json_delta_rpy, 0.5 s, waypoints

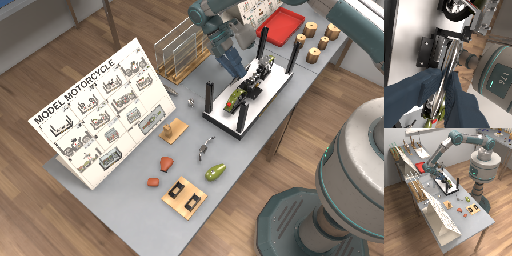R 545 -52 897, -69 0 -72, -72 0 69, 12. Base. Camera 192 644 1706, 36 -42 -83, -78 -62 -2

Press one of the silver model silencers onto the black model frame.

{"arm": {"position": {"x": -0.6, "y": 0.4, "z": -33.2}, "rotation": {"roll": 0.0, "pitch": -0.3, "yaw": 0.0}, "grip": 0.00}, "base": {"forward": 0.0, "left": -0.3, "turn_left": 0.0}}
